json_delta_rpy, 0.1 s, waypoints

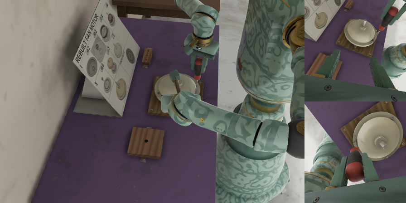R 319 54 220, 0 0 -100, 87 -49 0, 26. L 415 242 258, 0 -76 -64, -100 0 1, 60. Base. Camera 529 1022 1090, -3 -68 -73, -100 4 0

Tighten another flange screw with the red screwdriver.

{"right": {"position": {"x": -3.2, "y": 1.6, "z": 0.1}, "rotation": {"roll": -0.3, "pitch": 0.0, "yaw": 42.4}, "grip": 0.00}, "left": {"position": {"x": -0.5, "y": -0.1, "z": 0.2}, "rotation": {"roll": 0.2, "pitch": 0.3, "yaw": -0.1}}, "base": {"forward": -0.2, "left": -0.6, "turn_left": 0.1}}
